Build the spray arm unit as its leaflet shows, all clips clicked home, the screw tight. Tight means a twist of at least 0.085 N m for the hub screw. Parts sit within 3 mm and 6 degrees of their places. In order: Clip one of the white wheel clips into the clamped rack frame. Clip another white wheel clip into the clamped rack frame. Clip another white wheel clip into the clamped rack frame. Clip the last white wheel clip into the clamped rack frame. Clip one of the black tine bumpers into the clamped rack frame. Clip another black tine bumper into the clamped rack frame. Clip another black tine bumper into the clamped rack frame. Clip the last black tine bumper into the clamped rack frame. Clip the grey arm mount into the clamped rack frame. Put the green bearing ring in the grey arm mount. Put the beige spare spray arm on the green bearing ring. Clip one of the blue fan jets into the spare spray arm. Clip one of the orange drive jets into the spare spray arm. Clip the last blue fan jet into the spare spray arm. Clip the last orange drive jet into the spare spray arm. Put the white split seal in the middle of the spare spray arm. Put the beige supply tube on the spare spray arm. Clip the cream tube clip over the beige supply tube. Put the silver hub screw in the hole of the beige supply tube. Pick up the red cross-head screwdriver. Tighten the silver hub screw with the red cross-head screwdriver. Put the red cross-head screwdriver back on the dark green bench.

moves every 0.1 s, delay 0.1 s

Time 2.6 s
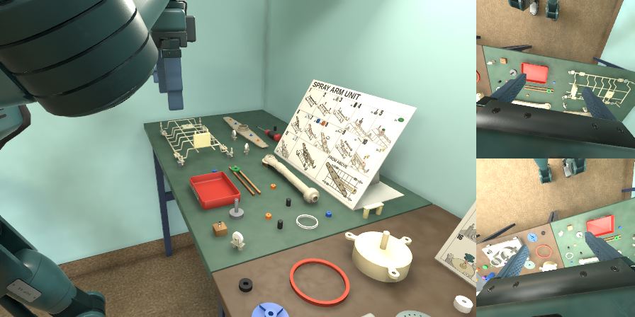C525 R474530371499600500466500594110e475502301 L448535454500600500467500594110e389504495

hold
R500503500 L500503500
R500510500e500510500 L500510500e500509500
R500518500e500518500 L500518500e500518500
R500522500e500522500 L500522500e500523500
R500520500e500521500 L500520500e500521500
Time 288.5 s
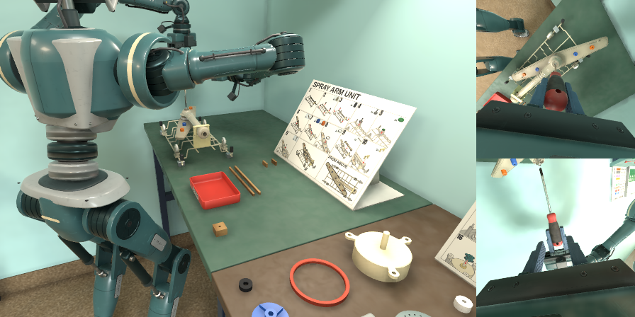C525 R468544540416504554446500416042e530519440 L450545553500600500556500583031e378479531

L500504500
L500505500
L500504500
L500504500
L500505500
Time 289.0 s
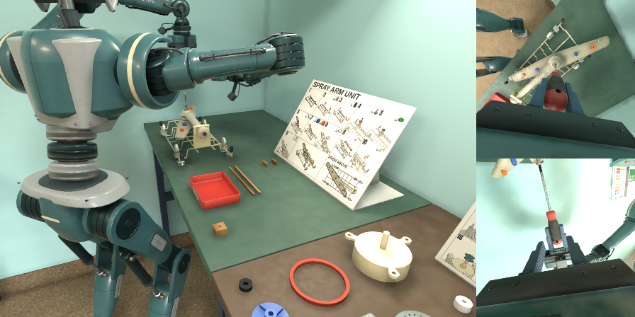C525 R468544540416504554446500416042e530519440 L450546553500600500556500583031e379480532

L500500500
hold
hold
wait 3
L500502501
L500503501500502500500
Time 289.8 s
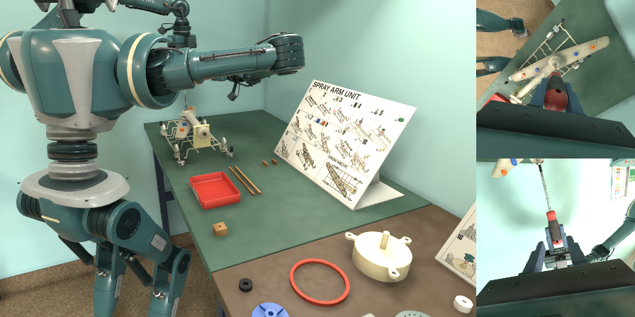C525 R468544540416504554446500416042e530519440 L450546553500600500556499583031e379480532

L500504500500515500500
L500504500500530500500
L500504500499544500500
L500503501499554500500
L500503500499558500500
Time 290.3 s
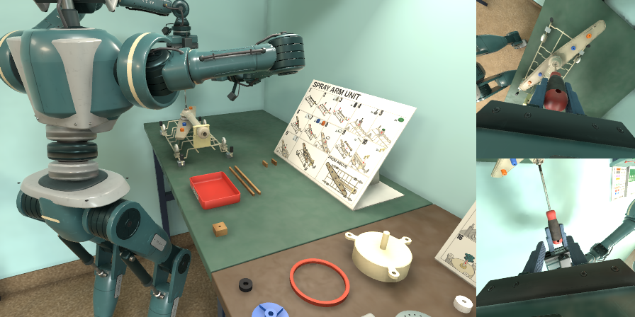C525 R468544540416504554446500416042e530519440 L450547553500600500583499556031e377482534

L500503500499558500500
L500503500499558501500e498510509
L500503500499558501500
L500503500499558500500
L500503500499558500500
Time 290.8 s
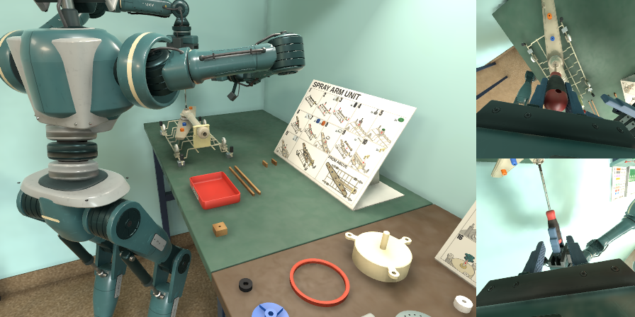C525 R468544540416504554446500416042e530519440 L450547553500600500586500448031e376488541

L500503500499558500500
L500503500499558501500
L500503500499558501500e500510506
L500503500499558500500
L500503500499559500500
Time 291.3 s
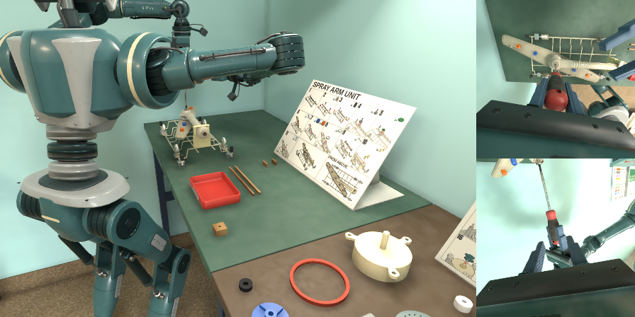C525 R468544540416504554446500416042e530519440 L450547552500600500499500400031e375494545

L500503500499558500500
L500503501499559501500
L500503501499558500500e500508504
L500503501499557500500
L500503500499558500500
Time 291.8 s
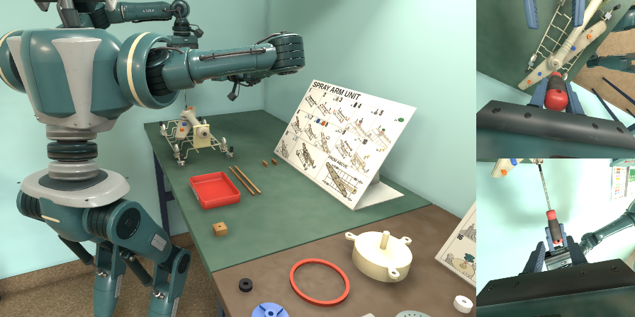C525 R468544540416504554446500416042e530519440 L450547552500600500418500442031e375498547

L500503500499558500500
L500503500499556500500
L501503500499550500500
L501503500500541501500
L501503500500524500500
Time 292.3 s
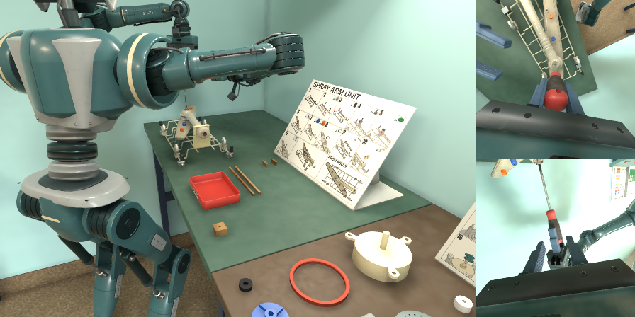C525 R468544540416504554446500416042e530519440 L450547553500600500407500537031e375502549

hold
L500503501
hold
hold
L501501500500496500500
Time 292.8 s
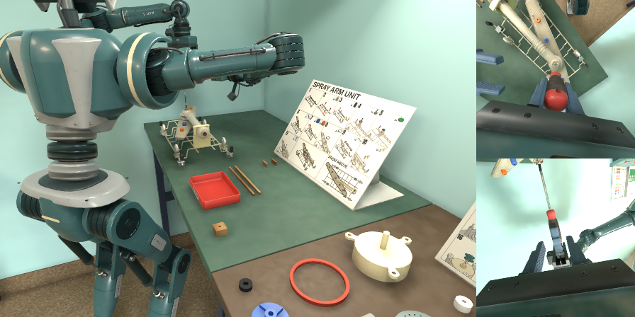C525 R468544540416504554446500416042e530519440 L450547553500600500417500555031e375503549

L501500500500493500500
L500498500500493500500
L500497500500491500500
L500497500501476499500e499491497
L500499500501459500500
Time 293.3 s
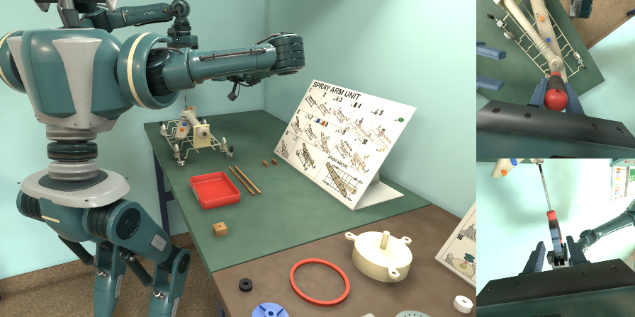C525 R468544540416504554446500416042e530519440 L450546553500600500409500542031e375502548

L500499500501450500500
L500500500500448499500
L500499500501447499500
L500499500501447500500
L500500500501447500500
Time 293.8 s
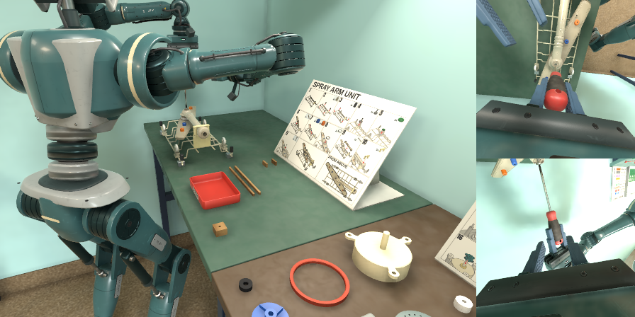C525 R468544540416504554446500416042e530519440 L450546553500600500411500454031e375498547

L500500500501447499500
L500500500501448499500e499489495
L500499500501448500500
L500499500500447500500
L500500500500447499500
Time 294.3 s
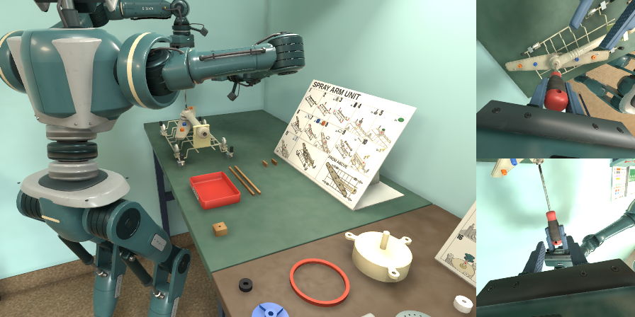C525 R468544540416504554446500416042e530519440 L450546552500600500487500401031e375493544

L500500500501447499500
L500500500501447500500
L500500500501448500500e503488491
L500500500501447500500
L500499500501447500500
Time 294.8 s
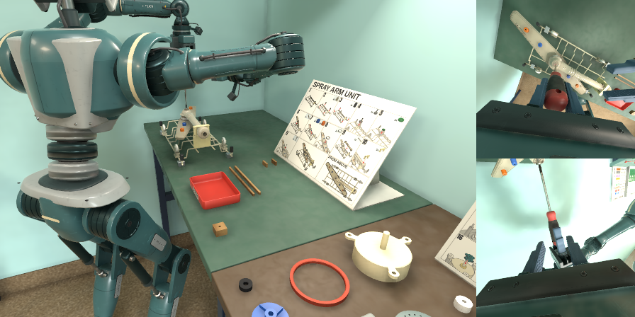C525 R468544540416504554446500416042e530519440 L450546553500600500573500432031e376488541

L500499500500447500500
L500499501500447500500
L500499500501447500500
L500500500501447500500
L499500500501447500500e503488488
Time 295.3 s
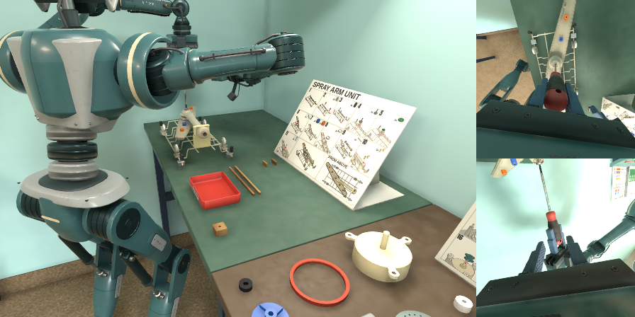C525 R468544540416504554446500416042e530519440 L450546553500600500598500522031e377484536

L499500500501447500500
L500499500501451500500
L500499500500468500500
hold
hold
